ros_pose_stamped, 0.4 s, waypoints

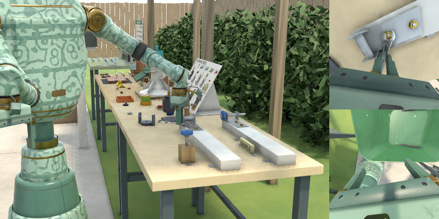R 429 -340 154, 0 0 -100, 0 -100 0, 110. L 331 491 57, 0 0 -100, 36 -93 0, 13. Base. Camera 1473 -839 511, -66 71 -22, 73 68 0
right_pose: {position: {x: 0.4295, y: -0.3397, z: 0.1544}, orientation: {x: -1.000, y: 0.000, z: 0.000, w: 0.000}}
right_gripper: {position: 0.1100}
left_pose: {position: {x: 0.3306, y: 0.4907, z: 0.0571}, orientation: {x: -0.983, y: -0.183, z: -0.001, w: 0.001}}
left_gripper: {position: 0.0132}
base: {forward: 0.0000, left: 0.0000, turn_left: 0.000}

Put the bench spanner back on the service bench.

right_pose: {position: {x: 0.4290, y: -0.3393, z: 0.1554}, orientation: {x: -1.000, y: 0.000, z: 0.000, w: 0.000}}
left_pose: {position: {x: 0.3221, y: 0.4799, z: 0.0636}, orientation: {x: -0.978, y: -0.209, z: -0.001, w: 0.002}}
left_gripper: {position: 0.0000}
